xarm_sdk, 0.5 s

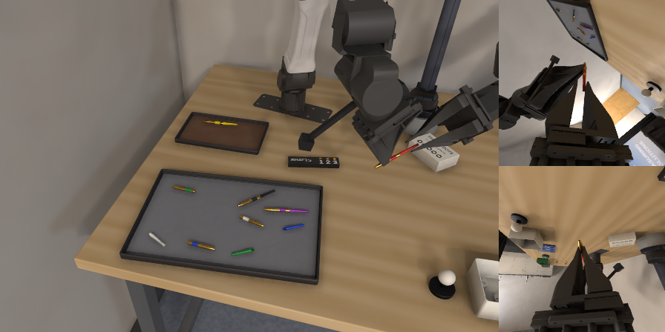R 333 -32 923, -25 54 -80, -79 -59 -14, 5. L 291 11 943, 69 -65 -31, 41 71 -58, 16. Camera 958 12 1398, -69 -33 -64, -43 90 0
right.set_servo_cartesian([333.2, -32.4, 923.4, -169.9, 35.2, -47.5])
right.set_gripper_position(62)
left.set_servo_cartesian([291.5, 11.1, 943.0, -118.3, 49.2, -155.3])
left.set_gripper_position(176)

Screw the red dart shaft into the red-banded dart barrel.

right.set_servo_cartesian([333.1, -32.4, 923.3, -170.0, 35.2, -47.5])
right.set_gripper_position(14)
left.set_servo_cartesian([292.1, 10.6, 942.4, -116.5, -0.1, -126.8])
left.set_gripper_position(23)
